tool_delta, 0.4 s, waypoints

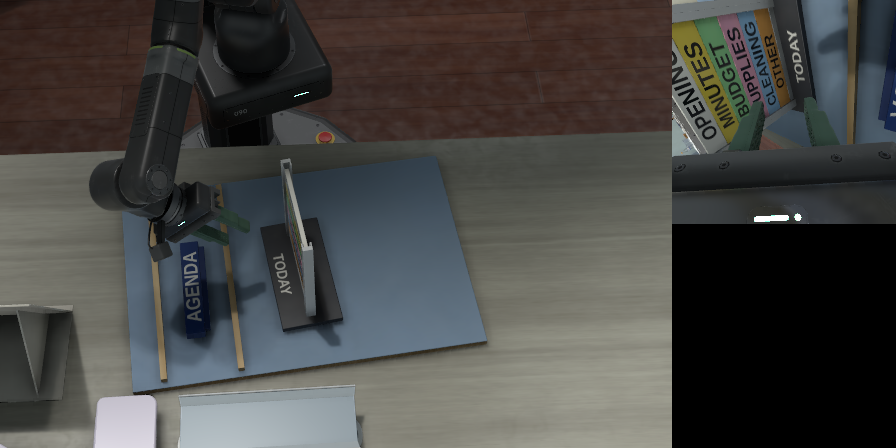R -183 1479 1073, 68 72 13, -73 69 -1, 41. Camera 1619, -1 81 59, 100 1 0

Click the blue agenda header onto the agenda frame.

R511555497448490501500
